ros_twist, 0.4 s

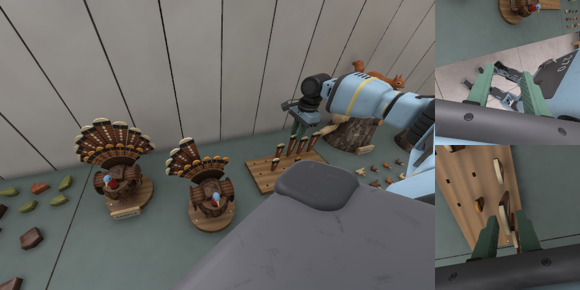R 356 -659 154, 0 0 -100, 91 -41 0, 26. L 329 257 410, 0 -70 -71, -72 -49 48, 37. Base. Head -40 42. Camera 146 -54 582, 57 -48 -66, -64 -77 0

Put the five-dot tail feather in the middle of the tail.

right_twist: {linear: {x: 0.000, y: -0.001, z: -0.005}, angular: {x: 0.00, y: 0.00, z: 0.00}}
right_gripper: {position: 0.000}
left_twist: {linear: {x: 0.000, y: 0.000, z: 0.000}, angular: {x: 0.00, y: 0.00, z: 0.00}}
left_gripper: {position: 0.037}
cmd_vel: {linear: {x: 0.000, y: 0.000}, angular: {z: 0.000}}
head: {pan: 0.00, tilt: 0.00}
